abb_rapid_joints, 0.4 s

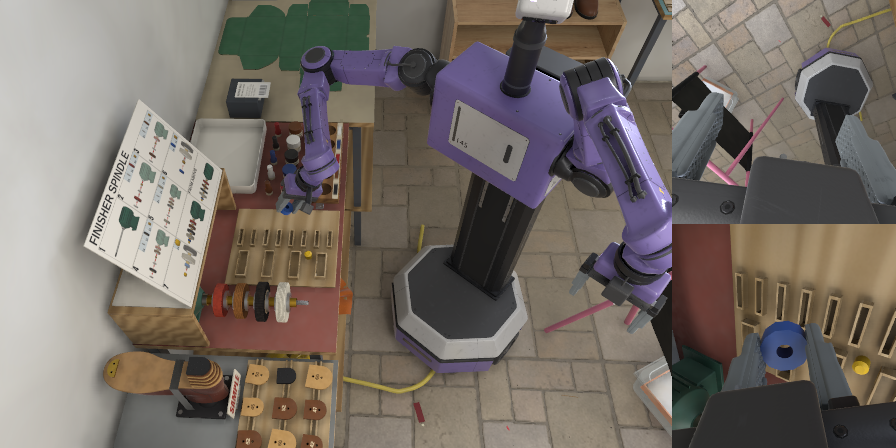R joints 52 71 117 123 9 113 -44, 478 -357 136, 32 -38 -87, -74 47 -48, 35. L joints 162 -16 -48 87 60 -112 -8, 423 412 493, 0 0 -100, 0 -100 0, 94. Torso joints 792. Camera 1018 396 1347, -40 -42 -82, -69 73 -4
T_ROB_R: MoveAbsJ [52.0,71.2,116.6,122.7,8.6,113.2,-43.7], vmax, fine, tool0;
T_ROB_R: g_MoveTo 34.7;
T_ROB_L: MoveAbsJ [162.0,-16.1,-48.0,87.3,60.5,-111.9,-8.0], vmax, fine, tool0;
T_ROB_L: g_MoveTo 94.0;
Set_torso [791.8];

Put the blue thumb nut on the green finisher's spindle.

T_ROB_R: MoveAbsJ [62.4,47.5,94.8,116.9,-30.4,138.2,-43.3], vmax, fine, tool0;
T_ROB_R: g_MoveTo 23.1;
T_ROB_L: MoveAbsJ [162.0,-16.1,-48.0,87.5,60.4,-111.7,-8.2], vmax, fine, tool0;
Set_torso [792.9];
